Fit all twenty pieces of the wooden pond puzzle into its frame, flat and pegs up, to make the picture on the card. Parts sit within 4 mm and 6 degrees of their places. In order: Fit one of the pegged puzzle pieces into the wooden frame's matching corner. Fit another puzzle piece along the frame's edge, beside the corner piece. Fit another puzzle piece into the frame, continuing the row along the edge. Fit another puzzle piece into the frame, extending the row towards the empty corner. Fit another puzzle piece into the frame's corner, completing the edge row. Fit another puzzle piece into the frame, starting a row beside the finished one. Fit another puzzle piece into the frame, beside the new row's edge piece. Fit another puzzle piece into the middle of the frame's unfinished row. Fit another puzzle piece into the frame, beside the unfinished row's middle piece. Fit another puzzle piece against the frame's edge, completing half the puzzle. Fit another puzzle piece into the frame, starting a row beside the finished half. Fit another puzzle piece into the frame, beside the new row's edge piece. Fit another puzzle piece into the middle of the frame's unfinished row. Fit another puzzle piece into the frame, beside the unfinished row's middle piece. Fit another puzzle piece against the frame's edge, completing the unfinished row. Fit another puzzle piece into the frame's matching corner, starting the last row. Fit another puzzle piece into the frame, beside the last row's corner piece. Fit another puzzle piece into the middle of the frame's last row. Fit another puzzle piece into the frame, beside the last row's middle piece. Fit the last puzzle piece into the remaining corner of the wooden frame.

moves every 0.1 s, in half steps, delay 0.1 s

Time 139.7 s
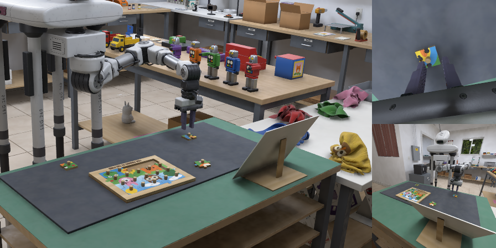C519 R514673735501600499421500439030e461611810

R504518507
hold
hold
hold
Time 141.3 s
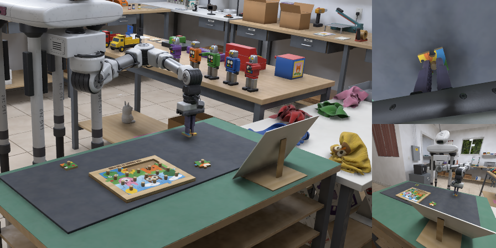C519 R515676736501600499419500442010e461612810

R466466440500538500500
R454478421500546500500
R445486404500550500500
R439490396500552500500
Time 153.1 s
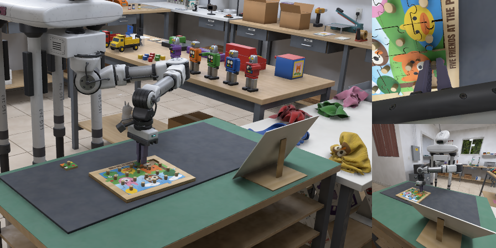C519 R473679656500600499430501571010e500614743

R500504497
hold
R501504499
R503504500
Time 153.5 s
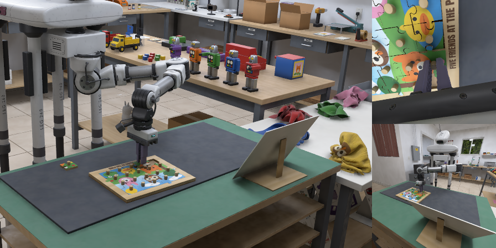C519 R473679656501600499430501571010e500614742

R501504501
hold
R500504500
hold
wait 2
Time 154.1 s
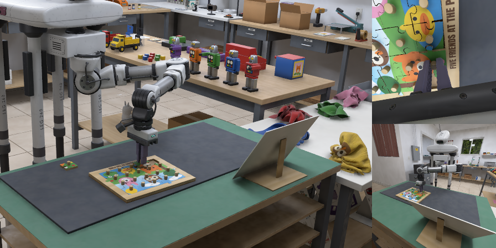C519 R473679656501600499430501571010e500614742

R501500501
R501498501501498499500
hold
R500502500501500499500
R500504500
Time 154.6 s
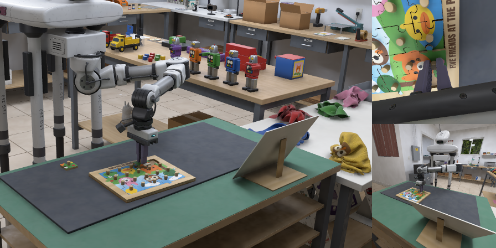C519 R473679656501600500429501571010e500613742

R499506499
hold
hold
R500500500501500499500
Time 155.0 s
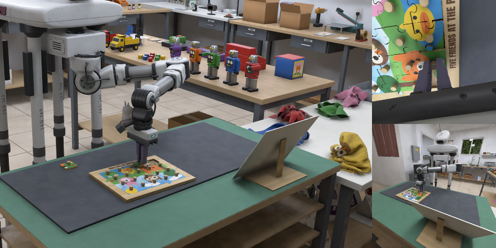C519 R473679656502600500429501571010e500613741

R500498500503498497500
hold
R500502500
R500504500
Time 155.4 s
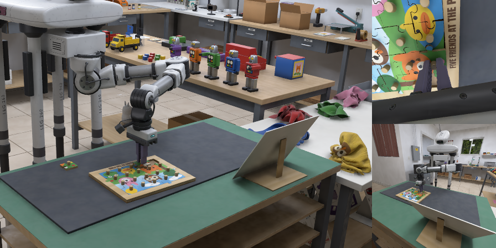C519 R473679656503600501429501570010e500612740

R500506500
hold
hold
hold
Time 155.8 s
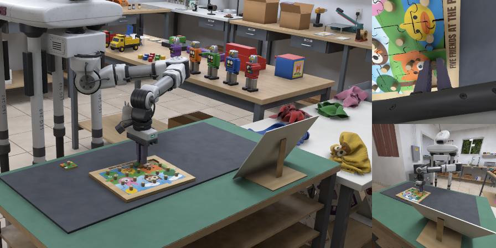C519 R473679656503600501429501570010e500613741

R497504500
R496504499
R497504497
R500504497
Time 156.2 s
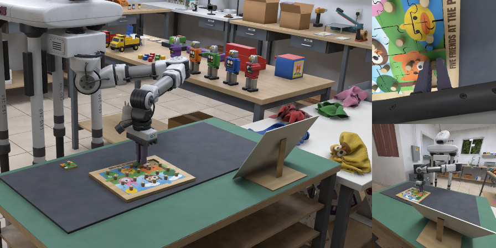C519 R473679656503600501429501570010e500613740

R503504500499500499500
R504504501
R503504503
R502502504
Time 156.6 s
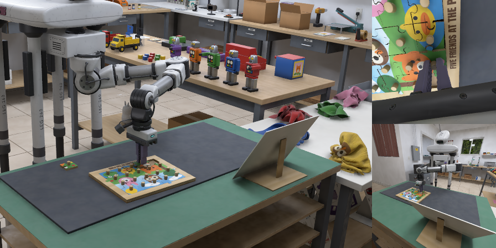C519 R473679656503600501429502570010e500613741

R500502503
R499502501
R499504499
hold
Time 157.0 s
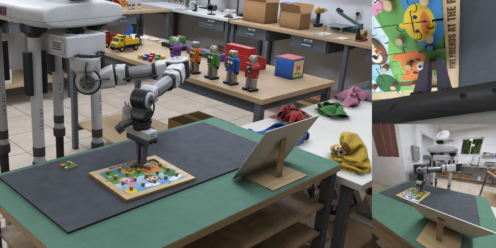C519 R473679656504600501429502570010e500613741

hold
hold
R499498499501500499500
R499494499
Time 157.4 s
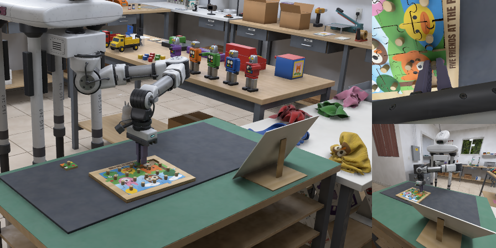C519 R473679656504600501429502570010e500612740

R496494496
R494496495
R493498493
R494500495
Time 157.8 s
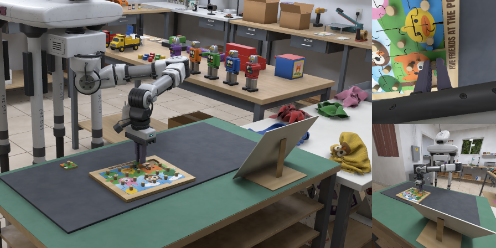C519 R472678655504600501429502570010e500612739

hold
hold
hold
R504498504
R509498508
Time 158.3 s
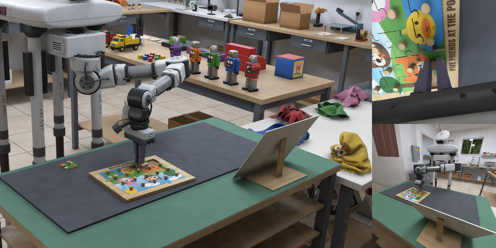C519 R471678654504600501429502570010e500612738

R507500507
R503502503
R501504501501500499500
R500504500
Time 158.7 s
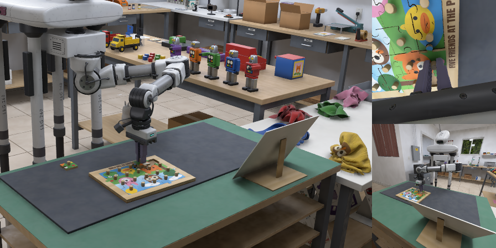C519 R472678656504600501429502570010e500612740

R500506500
R501508499
hold
hold
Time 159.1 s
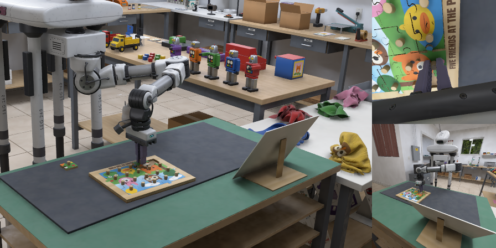C519 R472679656505600502429502570010e500612740

R501500499500498500500
R501498499
hold
R500500500
R500504500
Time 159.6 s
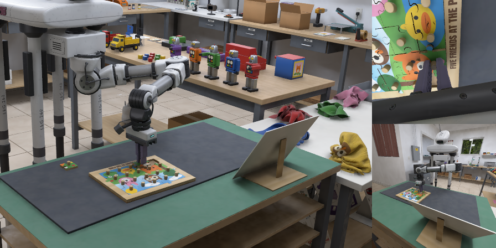C519 R473679655505600502428502570010e500612739

R500506500
hold
hold
hold
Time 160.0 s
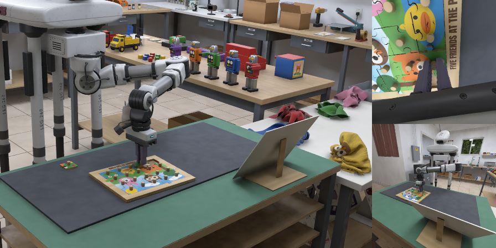C519 R473680655505600502428502570010e500612739

hold
R500506500
R501512501500502500511
hold
hold
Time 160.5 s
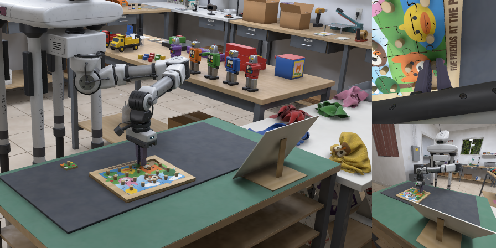C519 R473681655505600502429502570010e500612739

hold
hold
hold
R499498501500500500509
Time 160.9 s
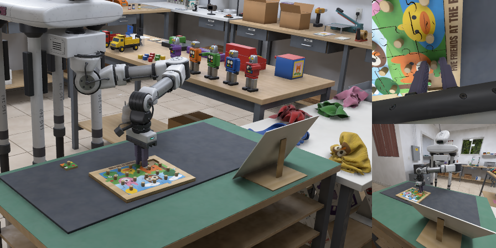C519 R473681656505600502429502570021e500613739

R497482500499500504500
R494464497495498509500
R480458498
R459466497
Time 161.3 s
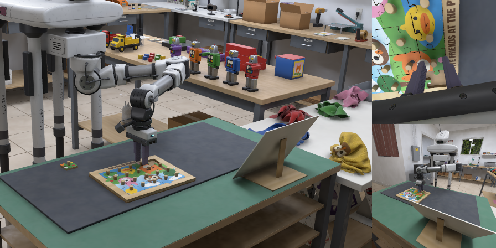C519 R472676655501600499428501569030e499611741

R431478495
R405486493
R384492492
R374496491
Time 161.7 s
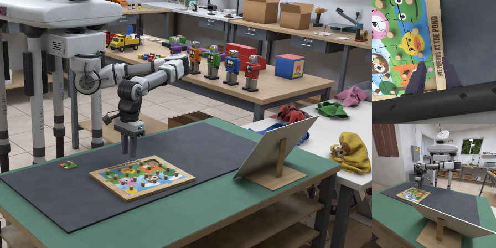C519 R458672654501600499428501570030e499608735

R368500491e484490400
R368502491500500500500e477492390
R378506492
R392508492
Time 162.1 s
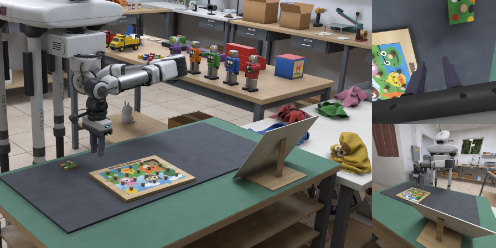C519 R427672652501600499428502570030e494604709

R416506493
R439506495
R463514498
R482522499
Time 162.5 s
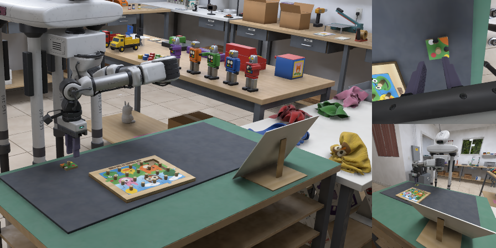C519 R412673651501600499428501570030e489603697

R492518500
hold
hold
hold
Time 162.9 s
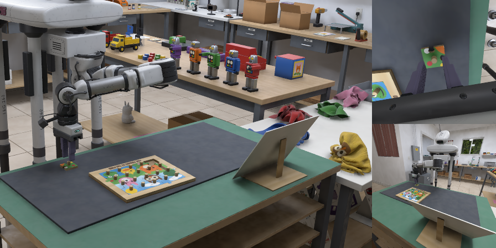C519 R409676651501600499428501570030e487605694

hold
R500520500500500500495
R499536499500500500489
R499532499
R500516500500500500470
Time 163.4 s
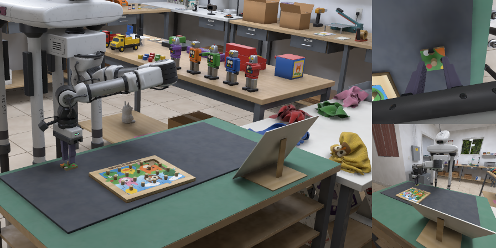C519 R409680651501600499428501570030e487606693

hold
R500502500
hold
R500498500
R500482500
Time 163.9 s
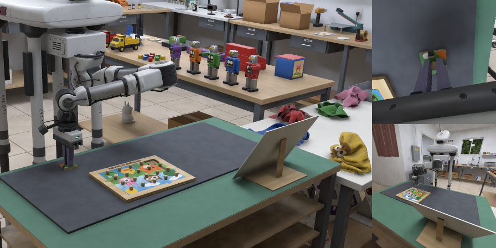C519 R409682651501600499428501570010e487607692

R503462500500498500500
R519454504500484500500
R540456507500468500500
R567466511500452500500
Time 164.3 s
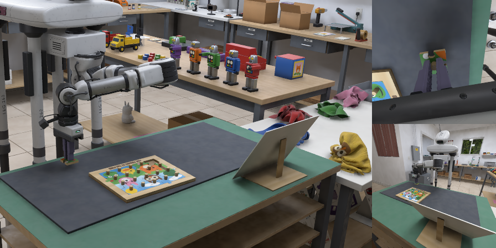C519 R410676651501600499425501566010e488604695

R588478514500442500500
R607488518500438500500
R617492519500438500500
R622496519500438500500e519502614
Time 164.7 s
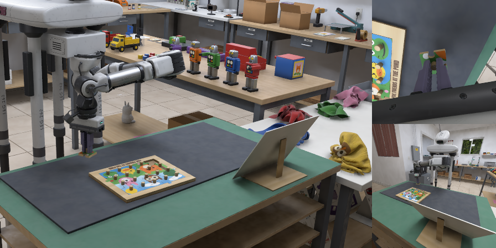C519 R428670654500600499405501532010e494600715

R624498520501438499500e512504604
R624502520501436499500
R621506520500436500500
R614508519500438500500
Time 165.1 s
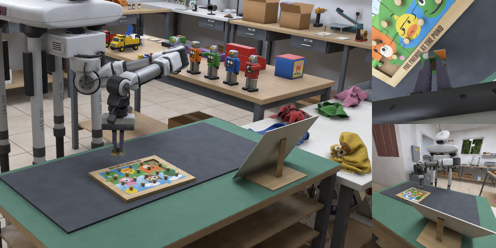C519 R455670658500600499401500485010e497601738

R601506515500440500500
R580506512500444497500
R558506508500452497500
R534512505500468500500
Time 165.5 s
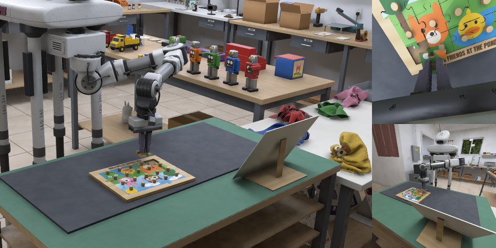C519 R476671662500600499417500444010e496601750

R519520504500482500500
R507528501500492500500
R501528499
R499518499
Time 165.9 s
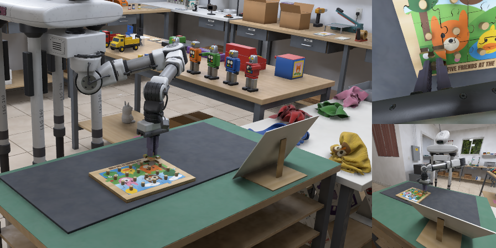C519 R482675663500600499428500431010e496602751

hold
hold
hold
R503502500500498500500
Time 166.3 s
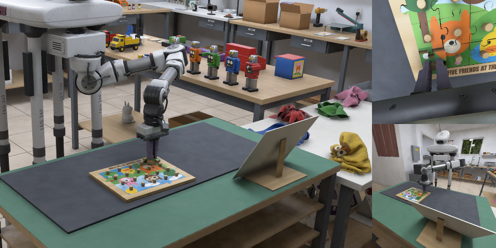C519 R481678663500600499428500431010e497603751

R503504500
R503504500
R500504500
R500506500
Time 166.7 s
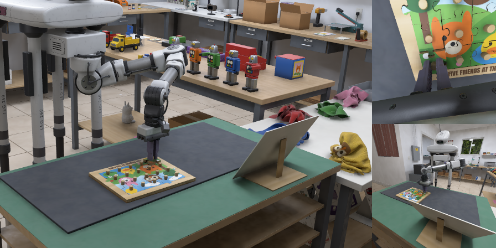C519 R482678663500600499428500430010e497603751

R500508500
hold
R500504500
hold
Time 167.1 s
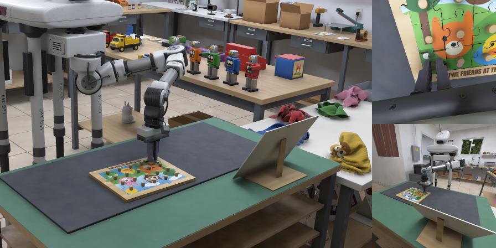C519 R482679663500600499428500430010e497604751

hold
R500506500
R500510500500502500511
R500508500
hold
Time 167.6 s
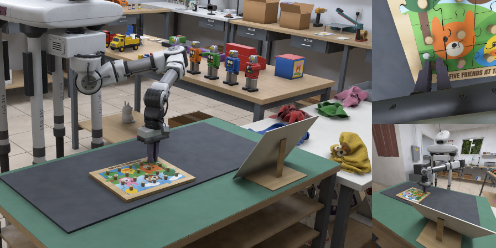C519 R482681663500600499428500431010e497604751

hold
R500498500500500500509
R500482500500498500500
R504460498500498500530
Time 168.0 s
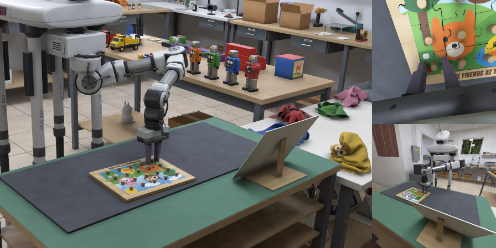C519 R482681663500600499428500431030e497605751

R524434498
R544418497
R563424494
R573440492
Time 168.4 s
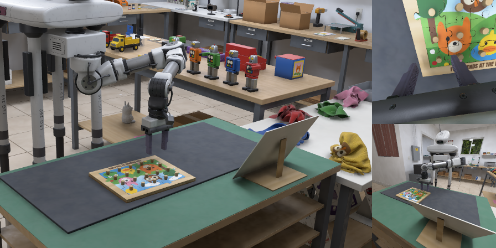C519 R487668663501600499428500430060e495599753

R571458492
R556470493
R531484496
R511496500
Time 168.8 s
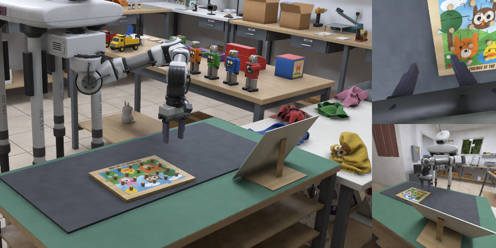C519 R501658661500600499428500430060e495597752

hold
hold
hold
hold
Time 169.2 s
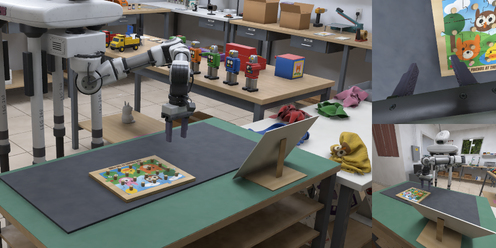C519 R502658661501600500428500430060e494597752

hold
hold
hold
hold
